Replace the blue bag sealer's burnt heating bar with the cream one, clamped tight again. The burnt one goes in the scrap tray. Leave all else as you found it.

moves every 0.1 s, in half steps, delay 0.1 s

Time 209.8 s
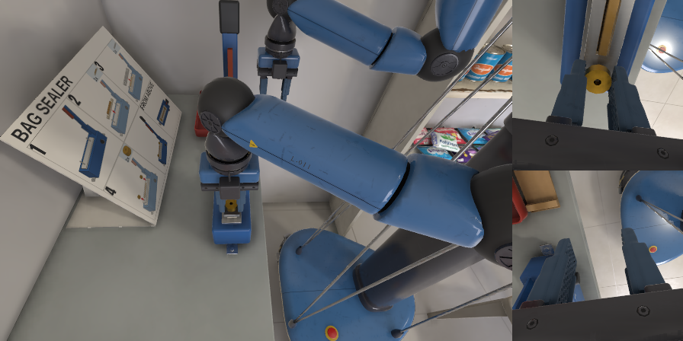C549 R518595396500600500600500504046e593548368 L494606318500600500599500484024e563546278

L500500500500604500500
L500500500500604500500
L500500500500606500500
L500500500500606500500
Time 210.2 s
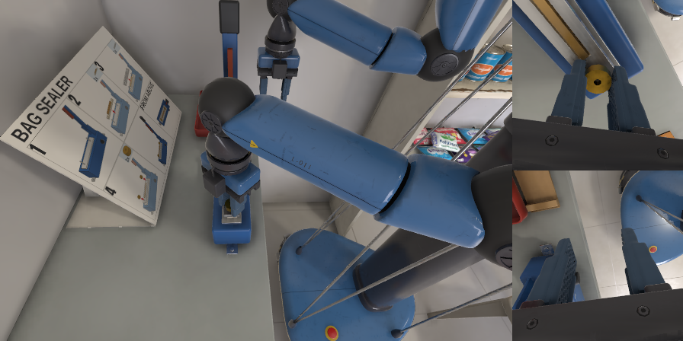C549 R518595396500600500600500504046e593548368 L494606318500600500565500424024e563546278

L498500499500606500500
L500500500500606500500
L500500500500604500500
L500500500500604500500
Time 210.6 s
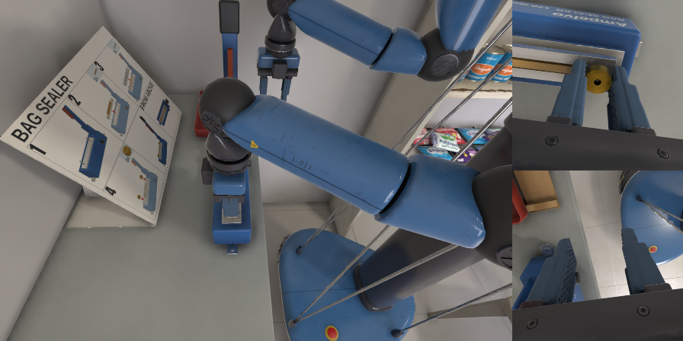C549 R518595396500600500600500504046e593548368 L494606318500600500490500400024e563546278

L500500500500606500500
L500500500500606500500
L499500502500604500500
L499500502500604500500
